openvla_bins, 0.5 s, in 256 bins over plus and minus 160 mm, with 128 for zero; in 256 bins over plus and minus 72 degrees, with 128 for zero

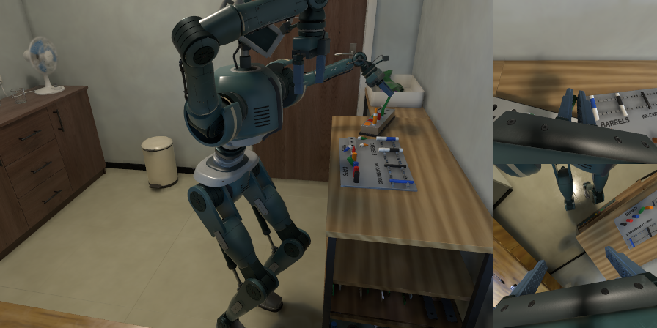R 165 -209 936, 5 89 45, 58 -40 71, 110. L 649 -319 1621, 67 74 -4, -51 41 -76, 10. Base. Camera 1486, -5 -89 -45

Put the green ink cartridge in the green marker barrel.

128 128 128 128 128 128 255 136 92 199 111 148 109 0 128 128 128
